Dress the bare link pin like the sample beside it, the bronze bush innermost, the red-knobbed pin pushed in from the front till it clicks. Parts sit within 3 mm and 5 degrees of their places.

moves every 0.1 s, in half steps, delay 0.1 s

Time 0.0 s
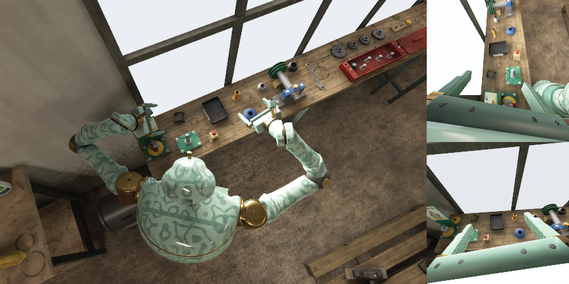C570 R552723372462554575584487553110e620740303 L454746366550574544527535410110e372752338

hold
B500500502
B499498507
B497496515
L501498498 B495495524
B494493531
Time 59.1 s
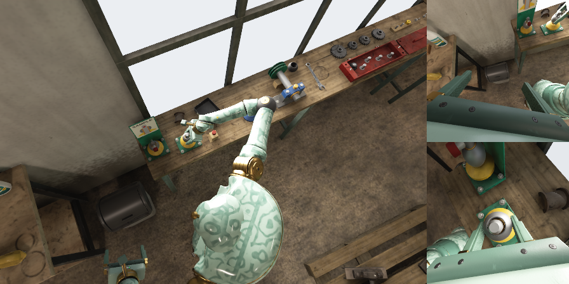C570 R479817370452588493486500599054e574747386 L433746235466574557593535510110e445752149

hold
hold
hold
R501504498500500500521
hold
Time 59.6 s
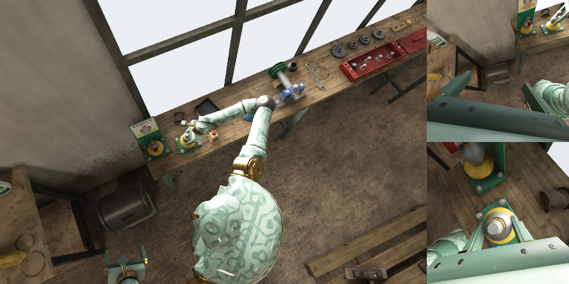C570 R479819370452588493485500599054e572746386 L433746235466574557593535510110e445752149

hold
R500500500
R502496501
R502482501
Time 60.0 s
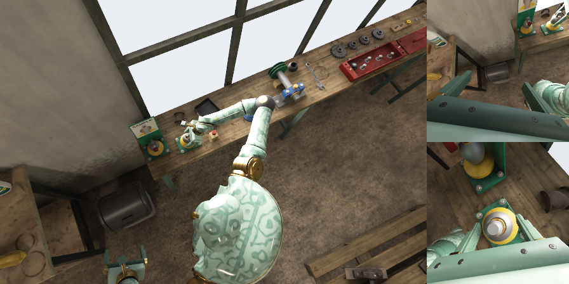C570 R479819370452588493485500599075e572746387 L433746235466574557593535510110e445752149

R500464500
R501444498
R501428498
R501420498
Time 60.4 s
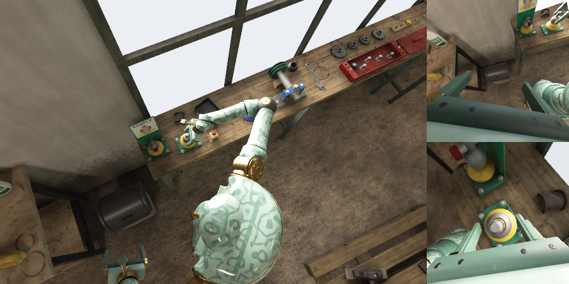C570 R479813370452588493485500599075e575749385 L433746235466574557593535510110e445752149

R500422500
R500438500
R498456499
R500478500
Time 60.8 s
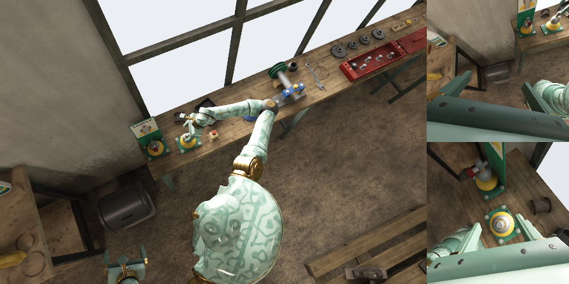C570 R479797370452588493486500599075e577751384 L433746235466574557593535510110e445752149

R500492500
hold
hold
B499499497
B498495488
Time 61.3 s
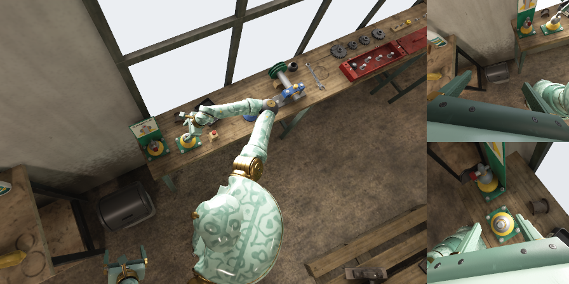C570 R479795370452588493486500599075e577750384 L433746235466574557593535510110e445752149

B495489474
R503500504 B492484460
B489479448
B487475438
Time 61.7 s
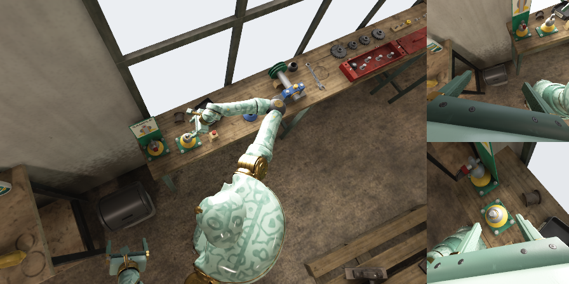C570 R490795377452588497492500600075e589750385 L435747245470574559594535504110e442752158

B485472430
B484470424
B483469421
B483469421
